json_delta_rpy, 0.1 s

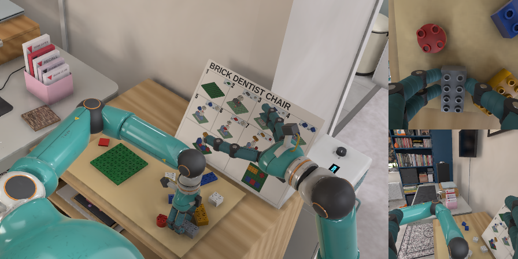R 389 -118 502, 31 95 -7, 95 -31 3, 126, tips 0 -75 146, 12 74 147, -12 74 147. L 443 12 33, -1 0 -100, 100 -4 -1, 28, tips 0 23 145, 12 -22 146, -12 -22 146. Base. Camera -302 -397 1140, 65 36 -67, 55 -83 9

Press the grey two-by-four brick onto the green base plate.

{"left": {"position": {"x": 0.0, "y": 0.0, "z": 3.1}, "grip": 0.08, "thumb": {"thumb_x": 0.0, "thumb_y": -3.8, "thumb_z": -1.9}, "index": {"index_x": 0.0, "index_y": 3.6, "index_z": -1.5}, "middle": {"middle_x": 0.0, "middle_y": 3.1, "middle_z": -1.5}}}
